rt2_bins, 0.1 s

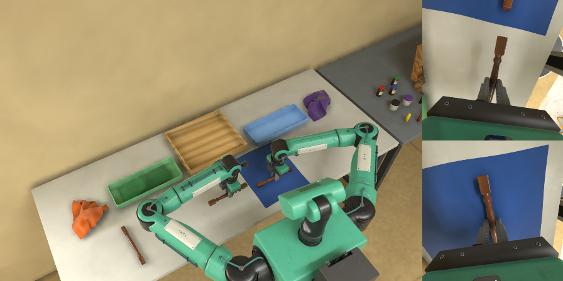R 494 -197 15, 0 0 -100, -100 -5 0, 16. L 483 63 75, 0 1 -100, -100 -5 -1, 16. Base. Camera -326 536 1566, 58 -28 -77, -46 -89 -2

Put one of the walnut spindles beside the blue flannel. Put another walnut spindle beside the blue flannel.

0 128 128 128 128 128 128 191 128 128 128 128 128 128 255 128 128 128
